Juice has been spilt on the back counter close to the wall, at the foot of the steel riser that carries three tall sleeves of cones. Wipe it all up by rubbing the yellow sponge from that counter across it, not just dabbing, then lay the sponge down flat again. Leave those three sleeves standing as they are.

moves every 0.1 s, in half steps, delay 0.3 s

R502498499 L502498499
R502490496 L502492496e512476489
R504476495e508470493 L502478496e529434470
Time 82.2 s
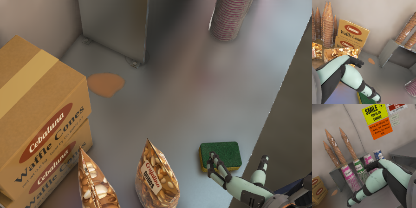C560 R652643437414528457453491588080t513490603i518589604m503590605e763673434 L552668318511543589599486495080t513510603i518411604m503411605e612695240

R505458493503500501500e512448489 L504462495501500502500e534402462
R505448493e509440488 L504450495e527390463
R502448496e505444488 L502448496e517398469
R500454500e503450489 L501454497502500499500e510414478
R499460503e505454488 L500460500e506426483
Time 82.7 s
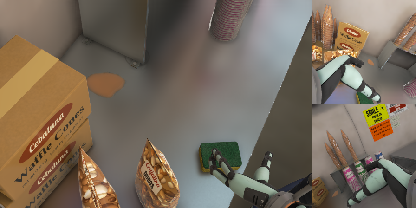C560 R652634436414529457452490587080t513490603i518589604m503590605e764663432 L552661317511543590599487494080t513510603i518411604m503411605e618676233

R501462502e505456488 L500462500e503432485
R501460502e505452488 L500456500e497438486
R501460502e505450488 L502456499e491450489
R500468500e505454488 L500466500498500501500e491462492
R500484500497500499500e507472492 L501482502
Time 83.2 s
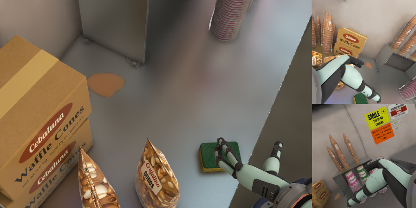C560 R652623436414529457452490587080t513490603i518589604m503590605e765649429 L552649317511542590599486494080t513510603i518411604m503411605e619655228

R499496503e505490497 L501494502
hold
R501496502
hold
hold
